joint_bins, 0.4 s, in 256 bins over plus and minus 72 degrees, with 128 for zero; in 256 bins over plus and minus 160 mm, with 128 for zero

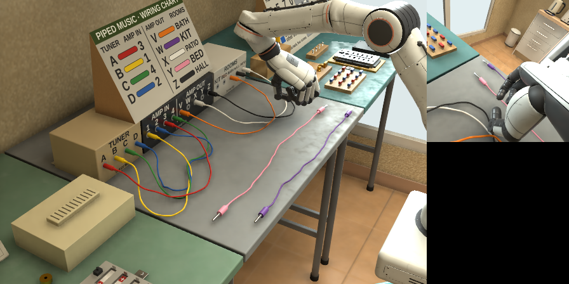R joints 12 37 72 -67 123 116, 589 -230 52, 7 -18 -98, -96 -27 -2, 7, tips 24 46 155, 25 87 157, 9 62 106, -14 57 94, -30 55 84. Torso joints 317. Base. Camera 29 1136 800, 45 -72 -52, -85 -53 0

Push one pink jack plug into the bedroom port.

141 130 127 132 135 137 14 128 128 128 128 128 128 128 128 128 128 128 128 128 128 128 128 128 128 128
